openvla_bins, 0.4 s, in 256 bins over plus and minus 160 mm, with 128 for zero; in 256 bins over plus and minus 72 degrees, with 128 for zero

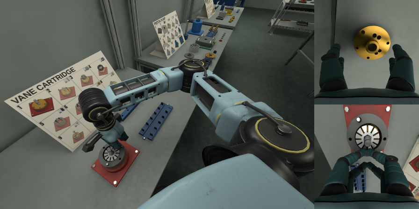R -156 144 478, 0 65 76, -87 -38 33, 0, tips 19 -7 131, 19 7 131, -19 7 131, -19 -5 131. L -581 478 278, 0 65 76, 18 -75 64, 112, tips 18 66 131, 19 -66 132, -19 -66 132, -19 66 131. Base. Camera 571, 0 -65 -76

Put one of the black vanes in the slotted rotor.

127 128 129 128 128 128 0 128 128 128 126 129 128 128 128 128 128 128 128 128 128 128 128 128 128 255 128 128 128 128 128 128 128 128 128 128 128 128 128 128 128
